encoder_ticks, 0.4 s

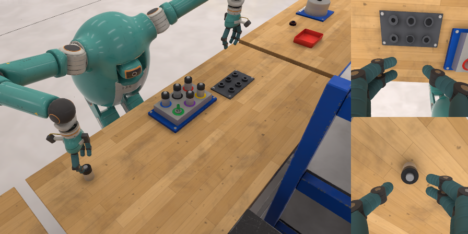R joints 110 107 -84 107 106 -87 -112, 429 -439 959, -1 1 -100, -73 68 1, 52, tips 0 -35 145, 12 34 146, -12 34 147. L joints 131 101 -85 108 -67 104 -52, 419 374 1071, -1 0 -100, 3 -100 0, 40, tips 0 29 145, 12 -28 147, -12 -27 146. Torso joints 408. Base. Camera 1052 -603 1700, -52 50 -70, 71 71 -2
3300,3263,1097,3268,3256,1053,769,52,0,-35,145,12,34,146,-12,34,147,3544,3198,1084,3273,1291,3227,1460,40,0,29,145,12,-28,147,-12,-27,146,408,0,0,2048

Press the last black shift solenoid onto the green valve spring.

3293,3264,1094,3270,3251,1062,769,50,0,-33,145,12,32,146,-12,32,147,3544,3198,1084,3273,1291,3227,1460,40,0,29,145,12,-28,147,-12,-27,146,408,0,0,2048
